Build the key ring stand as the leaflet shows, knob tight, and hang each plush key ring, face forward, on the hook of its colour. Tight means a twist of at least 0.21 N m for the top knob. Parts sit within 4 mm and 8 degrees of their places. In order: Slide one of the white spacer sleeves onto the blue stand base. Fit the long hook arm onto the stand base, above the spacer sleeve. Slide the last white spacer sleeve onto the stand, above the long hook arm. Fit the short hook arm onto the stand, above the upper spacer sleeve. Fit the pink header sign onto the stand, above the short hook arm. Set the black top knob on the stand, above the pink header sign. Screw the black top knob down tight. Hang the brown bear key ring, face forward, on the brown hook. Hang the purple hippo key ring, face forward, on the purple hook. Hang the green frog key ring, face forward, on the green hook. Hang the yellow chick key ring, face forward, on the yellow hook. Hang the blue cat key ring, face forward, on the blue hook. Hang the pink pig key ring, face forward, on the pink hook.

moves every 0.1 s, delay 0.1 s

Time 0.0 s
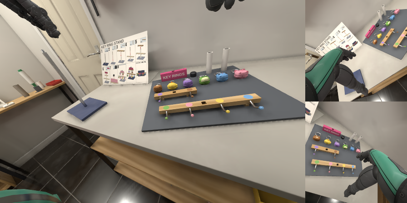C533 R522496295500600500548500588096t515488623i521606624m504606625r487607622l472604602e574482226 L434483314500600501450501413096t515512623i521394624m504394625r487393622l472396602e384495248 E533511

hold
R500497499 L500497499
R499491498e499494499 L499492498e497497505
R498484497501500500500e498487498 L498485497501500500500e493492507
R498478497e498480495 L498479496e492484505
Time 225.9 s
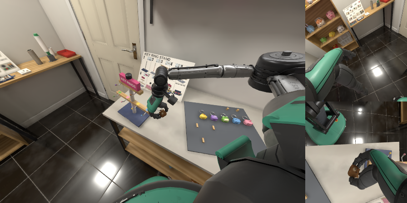C546 R510602331553579531427561471033t515522624i524570626m506570625r490541559l479541554e579532321 L372524232510598517587500450096t515512623i521394624m504394625r487393622l472396602e418518143 E475543

R453479487526498496500
R456483493526503499500
R459485500525508502500
R463488505524511505500
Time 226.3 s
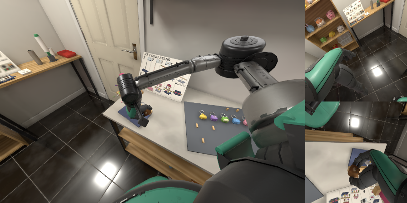C545 R492594327557561556431572493033t515522624i524570626m506570625r490541559l479541554e559528326 L372525233510598518587500450096t515512623i521394624m504394625r487393622l472396602e418519143 E475543

R467491509523513507500t500506499i500496499m500497499
R472494510522514509500e460498496
R478496511521513511500t500507499r500501499l500500499e468499495
R484498511521511513500t501507499i499496499r500501498e476500495
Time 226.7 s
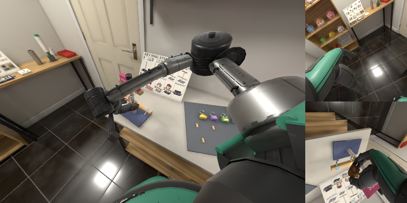C546 R476589331564545563426558534032t515523624i524570625m506569625r490541559l479541554e536526325 L372524232510598517587500450096t515512623i521394624m504394625r487393622l472396602e418519143 E475543

R488500510521509515500e482504496
R493503510521507516500l500501499e487507497
R497504509520506516500
R499503507517504514500
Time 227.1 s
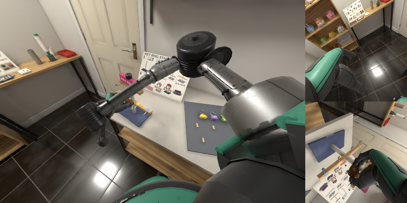C546 R472589336563539567423525558031t515523624i523570625m506569625r490542558l478541553e530528324 L372524232510598518587500450096t515512623i521394624m504394625r487393622l472396602e418518143 E475543

R500505505514503512500
R501503504510502509500
R501502503506501505500
R500501501503500502500
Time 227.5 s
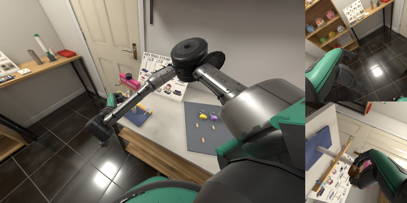C546 R471590338560537571423501564031t515523624i523569625m506569625r490542558l478541552e528531323 L372524232510598518587500450096t515512623i521394624m504394625r487393622l472396602e418519143 E475543

R500500500
hold
hold
R500501501502500497500
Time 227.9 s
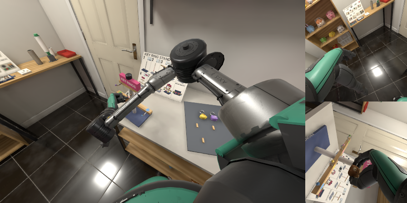C546 R471590338559536572423499564031t515524624i523569625m506569625r490542558l478541552e528532323 L372524232510598518587500450096t515512623i521394624m504394625r487393622l472396602e418519143 E475543

R500502501503501495500
R501503502504500494500
R503503503503500495500
R505503507502500497500
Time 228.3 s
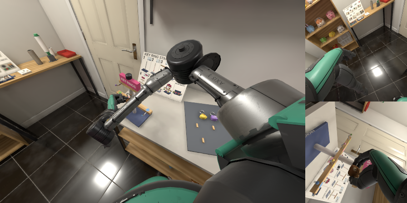C546 R472591339562528573423502564031t515524624i523569625m506569625r490542558l478541552e525532322 L372524232510598518587500450096t515512623i521394624m504394625r487393622l472396602e418519143 E475543

R508504509e503497501
R508505508
R506507506
R504508505
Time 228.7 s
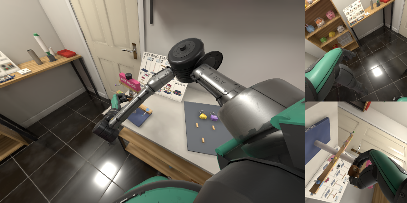C546 R475593342562527574423502564031t515524624i523569625m506569625r490542558l478541552e527532323 L372524232510598518587500450096t515512623i521394624m504394625r487393622l472396602e418518143 E475543

R504508504
R504508504
R504507505
R502505503
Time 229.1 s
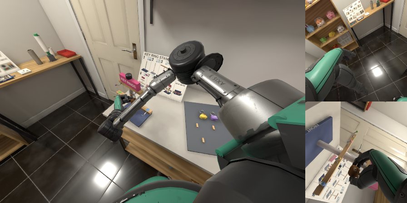C546 R476597345562526574423502564030t515524624i523569625m506569625r490542558l478541552e528533324 L372524232510598518587500450096t515512623i521394624m504394625r487393622l472396602e418519143 E475543

hold
R500502500
hold
Rt502505500i500498500m500498500
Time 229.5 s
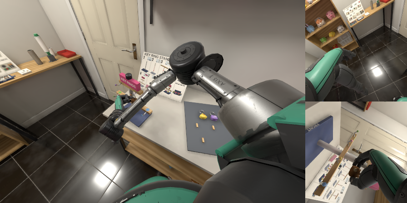C545 R477597345562526574423502564031t513523624i523568625m506569625r490542558l478541552e528534324 L372524232510598518587500450096t515512623i521394624m504394625r487393622l472396602e418519143 E475543

Rt501502500i500499500m500499500
Rt501500500i500501500m500501500
Rt501500500i500502500
Rt501500500i500502500m500502500
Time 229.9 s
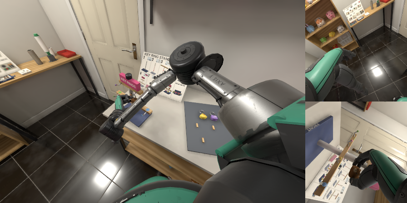C546 R477597345562526574423502564035t512520624i523570625m506571625r490542558l478541552e528534324 L372524232510598518587500450096t515512623i521394624m504394625r487393622l472396602e418518143 E475543

Rt501499500i500503500m500502500
Rt502496500i500506500m500506500r500499501l500499501
Rt503489500i500511500m501512500r500500503l501498503
Ri500510500m501512500r500500504l500499503
